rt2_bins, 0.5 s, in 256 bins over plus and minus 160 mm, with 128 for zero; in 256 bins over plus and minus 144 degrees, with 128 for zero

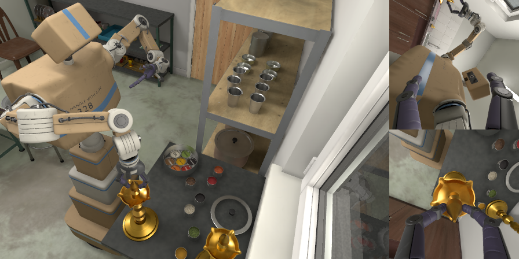R 448 -267 315, 0 0 -100, 94 35 0, 27, tips 0 -21 145, 0 22 146. L 181 237 407, -7 -97 21, 51 15 85, 126, tips 0 75 146, 0 -74 147. Base. Camera 780 -674 1119, -21 68 -70, 93 36 7

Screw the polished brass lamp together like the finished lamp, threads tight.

0 128 128 128 128 128 128 125 128 93 136 128 171 141 128 128 128 128 128 128 0 128 128 128 128 128 128 128 128 128
